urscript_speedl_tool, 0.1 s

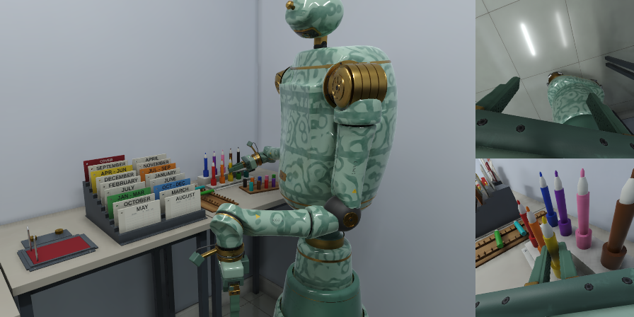R -38 449 1702, -93 31 -18, -19 0 98, 15. L -23 547 793, 0 100 0, -18 0 98, 110. Base. Camera 1321, 0 23 97, 100 1 0

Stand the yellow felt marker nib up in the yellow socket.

speedl(in_tool([0.009, -0.001, -0.005, 0.00, 0.00, 0.00]), a=5) # right
rq_move(196) # right
speedl(in_tool([0.000, 0.000, 0.000, 0.00, 0.00, 0.00]), a=5) # left
rq_move(0) # left
set_base([0.000, 0.000, 0.00])
